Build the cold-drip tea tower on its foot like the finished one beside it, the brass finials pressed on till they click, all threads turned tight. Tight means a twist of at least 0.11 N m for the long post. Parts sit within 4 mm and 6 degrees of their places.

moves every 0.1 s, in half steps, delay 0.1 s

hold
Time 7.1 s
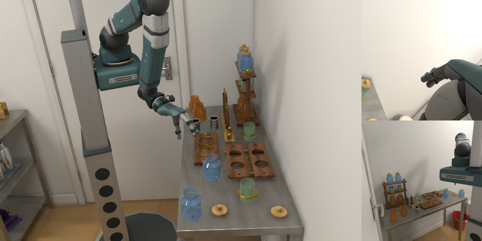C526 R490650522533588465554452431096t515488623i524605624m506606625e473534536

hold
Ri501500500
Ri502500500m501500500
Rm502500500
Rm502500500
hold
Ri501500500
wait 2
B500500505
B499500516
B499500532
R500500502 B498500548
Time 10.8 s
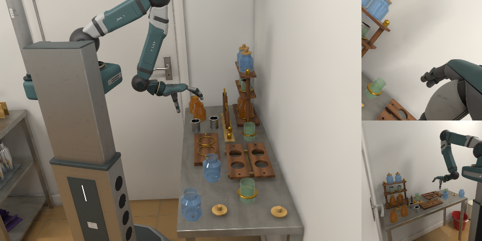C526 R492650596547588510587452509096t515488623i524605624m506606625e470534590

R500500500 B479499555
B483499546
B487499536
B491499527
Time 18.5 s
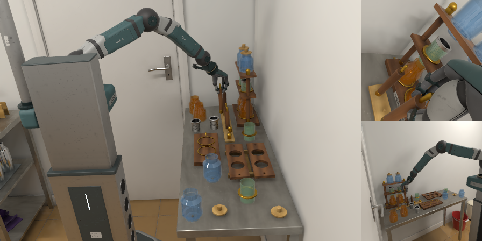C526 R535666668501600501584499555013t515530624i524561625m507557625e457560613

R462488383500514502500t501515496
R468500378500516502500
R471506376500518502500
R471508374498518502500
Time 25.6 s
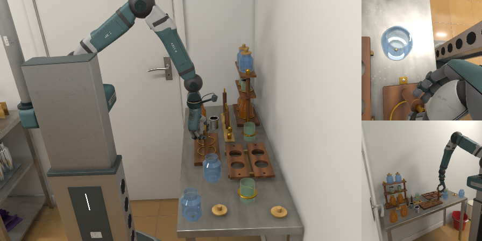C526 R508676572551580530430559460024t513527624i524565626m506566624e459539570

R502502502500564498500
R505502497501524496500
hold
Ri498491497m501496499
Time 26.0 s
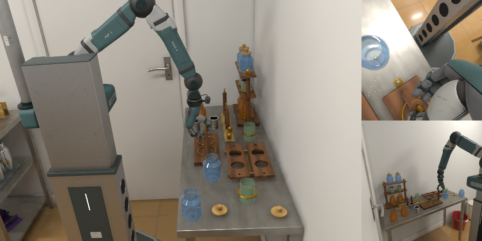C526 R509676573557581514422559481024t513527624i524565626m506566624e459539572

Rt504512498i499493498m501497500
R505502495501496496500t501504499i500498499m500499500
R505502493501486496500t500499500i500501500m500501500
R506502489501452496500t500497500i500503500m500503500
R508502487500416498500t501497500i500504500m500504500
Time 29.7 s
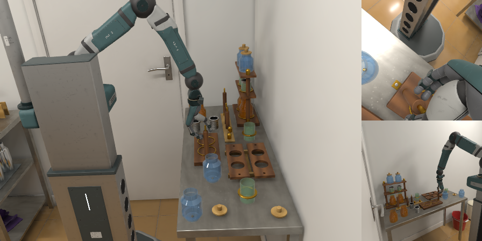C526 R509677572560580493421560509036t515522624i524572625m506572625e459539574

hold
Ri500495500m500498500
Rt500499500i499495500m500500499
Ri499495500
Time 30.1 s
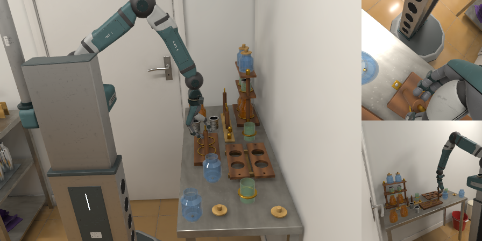C526 R509676572559580493420560509029t515525624i524567626m506571626e459539574

R500500500500508498500t500503499i499498499m500497499
R501500504500548498500t501509498i499496498m500494499
R505500509500590500500t501513497i499495498m500493498
R508500511500608500500t501508499i500497500m500494499
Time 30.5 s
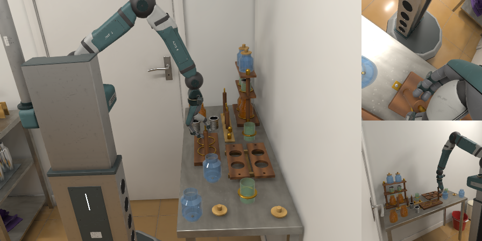C526 R509676572556580479425560528025t515528623i523565625m506571625e460540575

R510500512500612500500i500497499m500493498
R513500508500614500500t500508498i499496499
R515502506500616498500t500509498i499495499m500492498
R516502502500614498500t500510497m500491497
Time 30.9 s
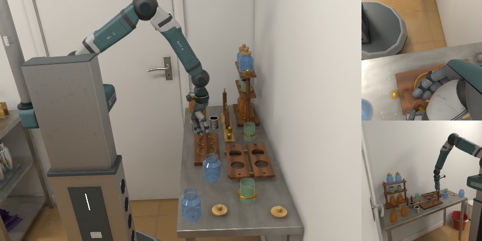C526 R509676573521580444470560574024t516529624i524565625m507571625e462544576

R516502499500614498500t500511497i499494498
R517502497500614498500t500512497m499490497
R515502492500614498500
R514502490500614500500
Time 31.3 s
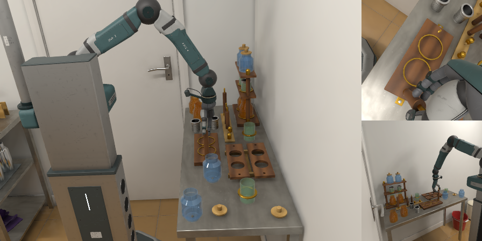C526 R509676573472580446536560571024t517528624i524565625m507571625e464547574

R512502488500614500500
R510502485500614500500
R506500485500614500500
R504500485500614500500
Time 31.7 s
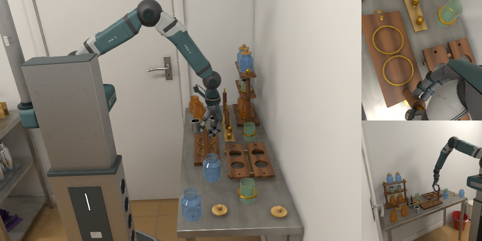C526 R510676573442580485578560520024t518528624i524564625m506570625e464547569

R500502484500614500500t497512497m500492498
R499502484500614502500
R494502485502614502500
R492502487502614502500
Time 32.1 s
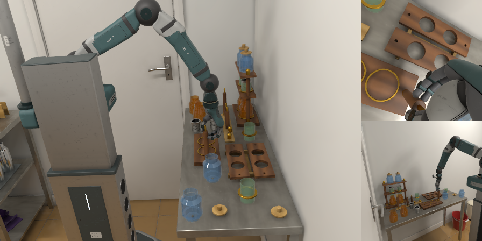C526 R510676572448580528571559462024t517528624i524563624m506569625e463546566

R490502488502614502500
R487502492502614502500
R487502494502614502500i499497499m500494498
R486502498502614502500
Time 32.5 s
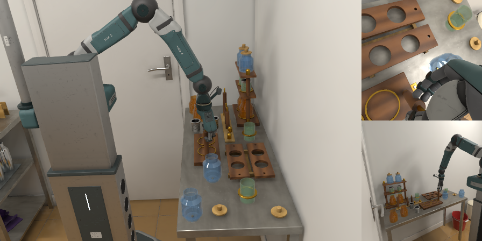C526 R510676572493580560511560421024t516527624i524562624m506569625e461541565

R486502502502614502500
R487502504502612502500
R489502506500614502500
R490502511500614500500
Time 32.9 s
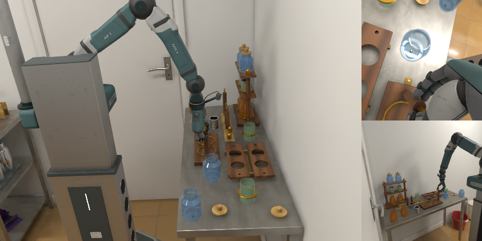C526 R509676571540580545447560440024t514527624i524563624m506570625e459539569

R492502511500606500500t501514496
R497502508500566498500
R499502504500524498500
hold
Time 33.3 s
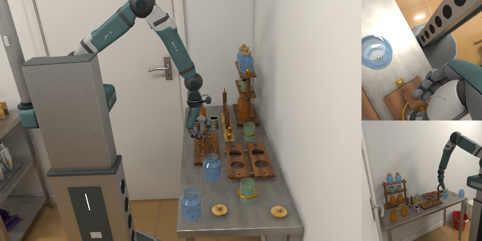C526 R509676572558580514422560481023t514528624i524563624m506570625e459539572

hold
R500502502500496498500t501510498i499497500m500494499
R500502500500486498500t500503500i500499500m500498500
R503502496501450496500t500499500i500501500m500501500
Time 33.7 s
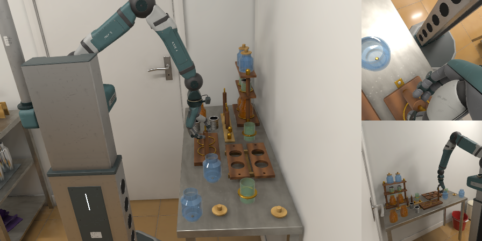C526 R509676572557581515422559480024t515528624i524563625m506570625e459539571

R505502493501414496500t499497500i500503500m500504500
R507502493500394498500
R507502493500388500500m500501500
R509500495500388498500m500498500
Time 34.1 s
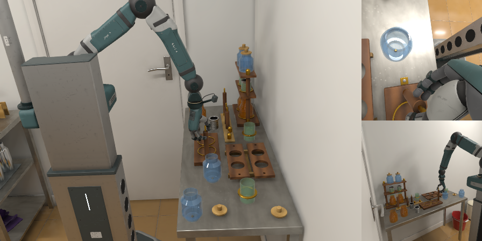C526 R509677572537580547450560438030t514524624i524566625m506573625e460540567

R510500498500386498500m500498500
R510500498500386500500
R510500500500388500500t500501500
R510500504500388500500t500502499
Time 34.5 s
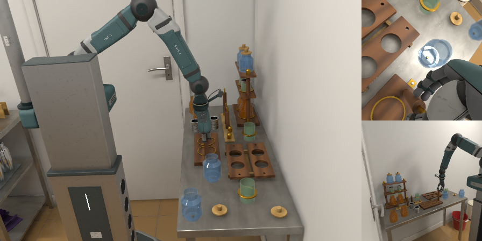C526 R510677572490580559513560421030t514524624i524566625m506571625e462543565

R509500505500386500500
R509500507500386500500
R507500509500388500500
R504500511500388500500
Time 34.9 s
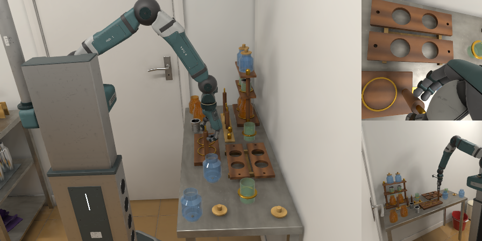C526 R510677572448580532568560458030t514524623i524566625m506571625e464546566

R502500510500386500500
R500500512500388500500t499502500
R496500512500388500500
R495500509500386500500
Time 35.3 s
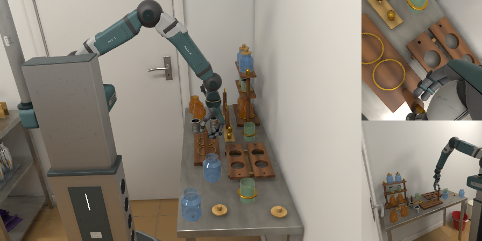C526 R510677572441580489578560515030t514524623i524567625m506571625e465548570

R493500509500386500500t500502500
R491500507500388500500i500499499
R489500504500388500500
R488500502500386502500
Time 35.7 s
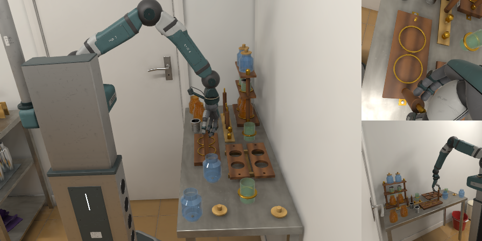C526 R510677573475580445534560573029t514526623i524567624m506571625e464546575

R488500500500386502500
R488500498500388500500i500498500
R489500494500388500500t501500500
R491500493500388500500
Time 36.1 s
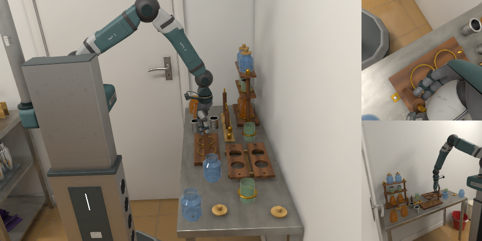C526 R509677573524580445468560573028t514526623i524567624m506571625e461543576

R493500491500388500500i499498500
R496500489500386500500t500499501
R498498490500394500500
R499500494500434500500t499499500
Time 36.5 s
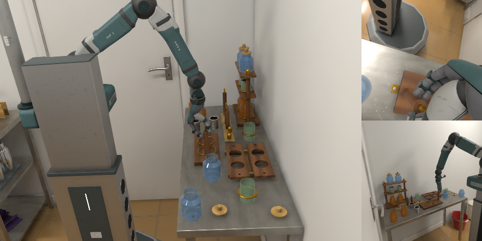C526 R509677572557580482424560524029t515525624i523566624m506572625e459540574

hold
R500500502500496500500
hold
R502500500
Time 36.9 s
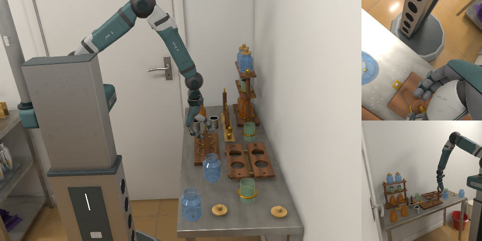C526 R509677572560580493421560509029t514524624i523566624m506571625e459539574

Rt501504501i500503501m500495500
hold
Rt501499501m500499500
Rt501505499i500498500m500497499
Rt501508498i500496499m500495498
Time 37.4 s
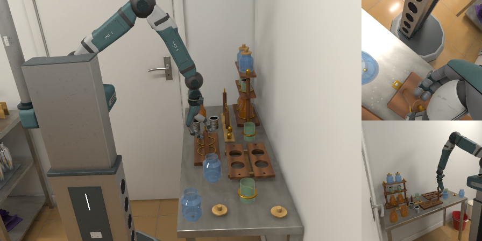C526 R509676572560580493421560509028t515526625i523568625m506571626e459539574

Rt501509497i500496499
R502500502500508500500t501510498i500495499m500492498
R501500504500548500500i499495499
R505502509500590498500t501510498i499495499m500491497
R506502511500610498500t501511497i499495499m499490497
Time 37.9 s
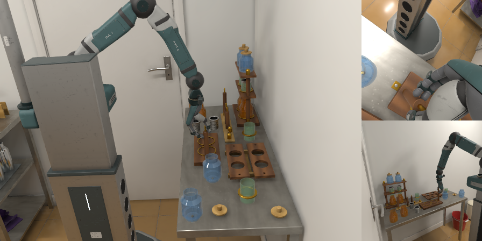C526 R509676572556580479425559528025t515528624i524566625m507571626e460541575

R511502510500612498500
R513502508500614498500t501513497i499494499m499489497
R513502506500614498500
R516502502500614498500
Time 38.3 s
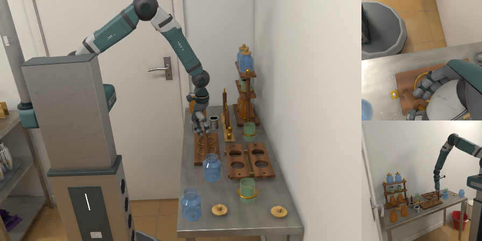C526 R509677573521580444470560574025t516528624i524566625m506571626e462544577

R516502499500612498500
R515502496500614498500
R515502494500614498500
R513502492500614498500
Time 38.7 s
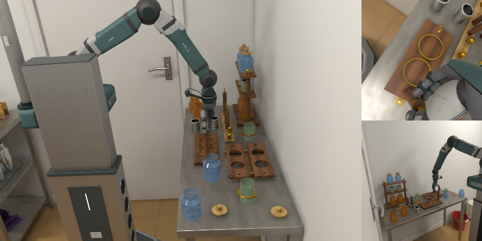C526 R509677573472580446536561571025t516528624i524566625m506571626e464547574

R512502488500612500500
R510502487500612500500t499514496i499494498
R506502485500614500500
R504502485500614502500
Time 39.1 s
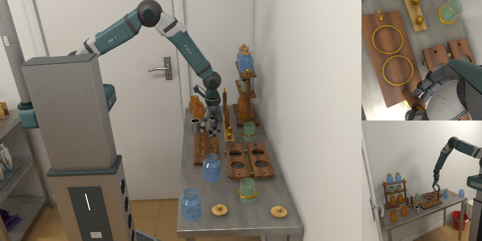C526 R510677573442580485578560520024t517528624i524565625m506569626e465547569

R500500486500614502500
R498500486500614502500
R496502487502612502500
R494500489502612502500
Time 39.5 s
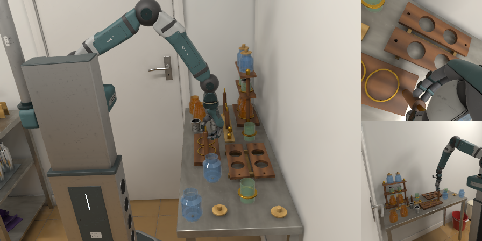C526 R510677572448580529571559462024t516527624i524564625m506569625e464546566

R491500491502614502500
R489502492502614502500
R489502494502614502500
R488502498502614502500
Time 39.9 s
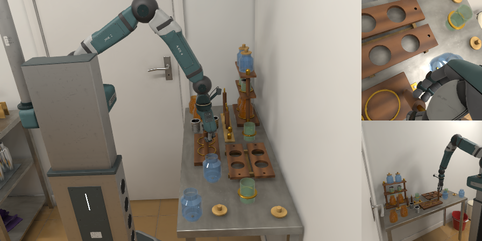C526 R510677572494580560511560421024t515527624i524564624m505569625e461541565

R488502502502612502500
R489502504502612502500
R491502507500612500500
R493502509500614500500
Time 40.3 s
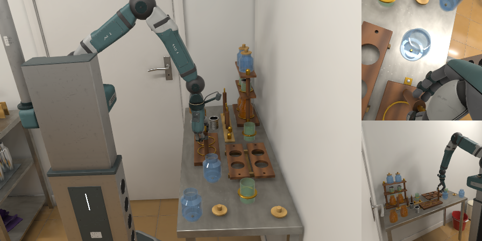C526 R509677572540580545447560440024t514527624i524564624m505569625e459539569

R494502511500606500500
R499502508500566498500
R499502504500524498500
hold
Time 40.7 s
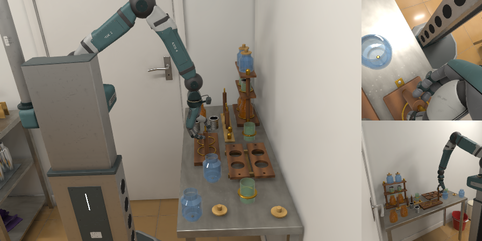C526 R509677572558581514422559481024t514528624i524564624m506570625e459539572

R502502500
Rt501510498i499497500m501493498
R502502500501496496500t500503499i500499500m500498499
R502502500501484496500t500499500i500501500m500501500
R503502496501450496500t500497500i500503500m500503500
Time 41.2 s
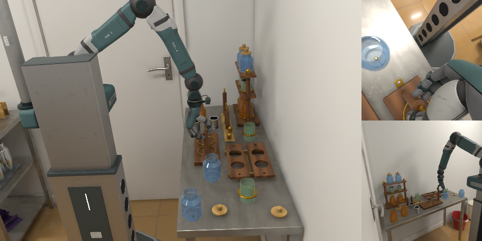C526 R509677572557581515422559480025t515527624i524564625m506570625e459539572

R505502493500414498500
R507500491500396498500m500502500
R509500491500390498500
R509500493500388500500i500502500
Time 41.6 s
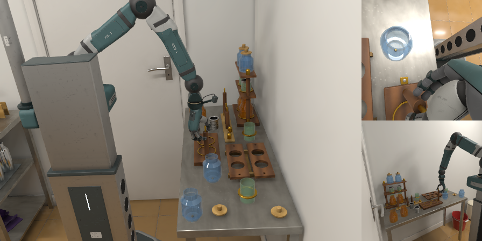C526 R510677572538580547450560438030t515524624i524567625m506572625e460540567

R509500497500386500500m500499500
R510500500500386500500
R512500502500386500500
R510500504500388500500
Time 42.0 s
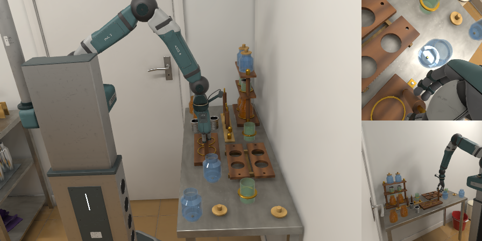C526 R510677572489580559513560421031t515524624i524569625m506572625e462543565

R509500505500388498500t499500500
R507500507500388498500
R507500509500388500500
R504500511500386500500
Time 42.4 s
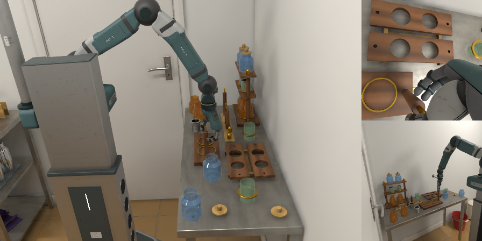C526 R510677572449580532568560458032t514523624i524569625m506572625e464546567

R502500510500386500500
R498500510500388500500
R498500512500388500500t500501500
R496498512500388500500t500502500
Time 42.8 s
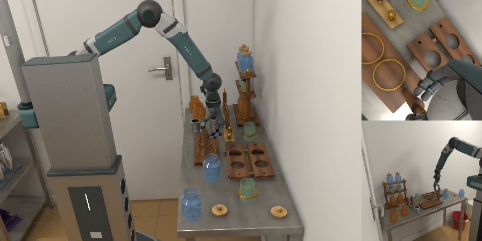C526 R510677572442580483577560523032t514523624i524569625m506572625e465548571

R493500509500386500500
R491500507500388500500
R489500504500388500500
R488500502500388502500
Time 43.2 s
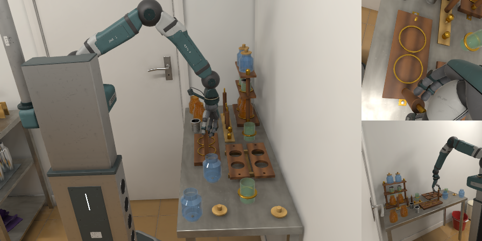C526 R510677573475580445534560573031t514524624i524569625m506572625e464546575

R488500500500386502500
R490500498500388500500t500499500
R490500496500388500500
R489500494500388500500
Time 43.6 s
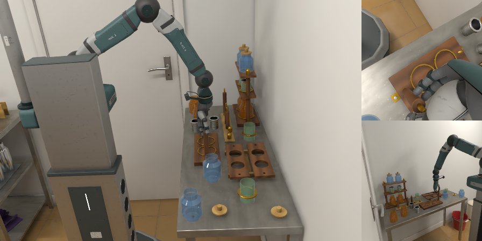C526 R509677573518580443476560576031t514525624i524569625m506572625e462544577

R491498491500388500500
R494500489500386500500
R498500490500394500500t501499500i500501500
R499500494500434500500
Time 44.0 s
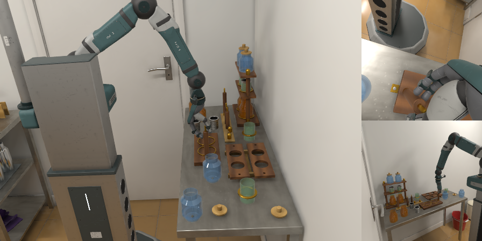C526 R509677572555580476427560532032t514524624i524569625m506572625e460541575

Rt501499500i500502500
Rm501500500
R500500500500500500500
hold
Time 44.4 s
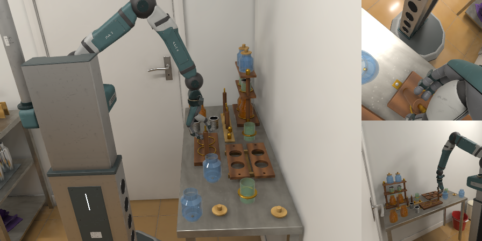C526 R509677572560580493421560509034t515523624i524571625m506572625e459540574

Rt500504500i500496500
R498500500
R498498500500498502500
R498498500t500500501i500496500
R498500500500500500500t500498500
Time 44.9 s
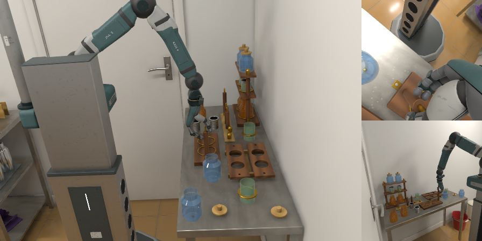C526 R509677572559580493420560509029t515526624i524567625m507572625e459540574

Ri500496500
R500500502500508500500t500504499i499500500m500498499
R501500504500546500500t501509499i499499500m500496499
R505500509500588500500
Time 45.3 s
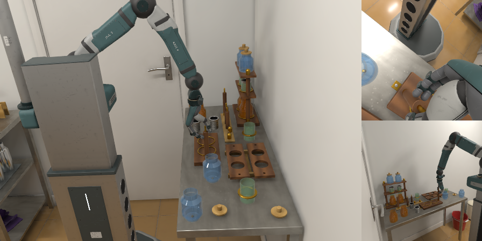C526 R509677572558580485423560520026t515527624i524565625m507571625e460540574

R506500511500606500500i500498499
R508502511500610500500t500507499i500497499m499496499
R511502508500610498500t500508498i499496499m499495499
R511502506500612498500t500510498i499496499m499494499
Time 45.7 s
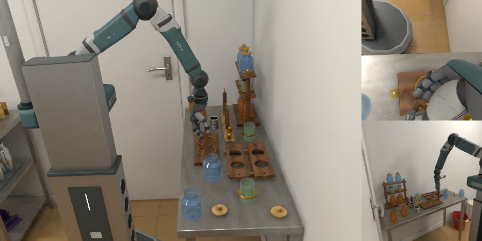C526 R509677573534580451454560565025t516528624i524565625m506571625e461542576

R514502504500612498500t500511497i499495499m500493498
R514502500500610498500t500512497
R515502496500610498500t500513496i499494498
R515502494500612500500
